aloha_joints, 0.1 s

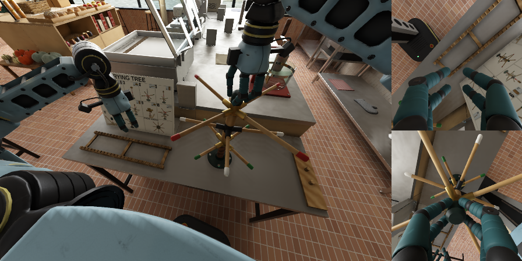R joints 113 5 -82 71 109 -106 -143, 451 31 1145, 0 0 -100, -84 -54 0, 10, tips 19 -15 132, 19 11 131, -19 18 132, -19 -21 131. L joints 111 97 -95 129 -82 104 88, 330 377 1012, 0 0 -100, 57 82 0, 21, tips 18 18 131, 19 -19 131, -19 -19 131, -19 19 131. Torso joints 674. Base. Camera 124 31 1368, 58 23 -78, 37 -93 0
[1.934, 1.696, -1.659, 2.252, -1.434, 1.810, 1.541, 0.19, 0.018, 0.018, 0.131, 0.019, -0.019, 0.131, -0.019, -0.019, 0.131, -0.019, 0.019, 0.131, 1.974, 0.089, -1.439, 1.232, 1.902, -1.851, -2.494, 0.09, 0.019, -0.015, 0.132, 0.019, 0.011, 0.131, -0.019, 0.018, 0.132, -0.019, -0.021, 0.131, 0.674, 0.000, 0.000, 0.000]

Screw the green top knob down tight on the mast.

[1.935, 1.695, -1.659, 2.250, -1.433, 1.811, 1.540, 0.19, 0.018, 0.018, 0.131, 0.019, -0.019, 0.131, -0.019, -0.019, 0.131, -0.019, 0.019, 0.131, 2.007, 0.087, -1.483, 1.224, 1.945, -1.828, -1.947, 0.00, 0.019, 0.010, 0.119, 0.019, -0.021, 0.109, -0.019, -0.018, 0.111, -0.019, 0.015, 0.112, 0.673, 0.000, 0.000, 0.000]
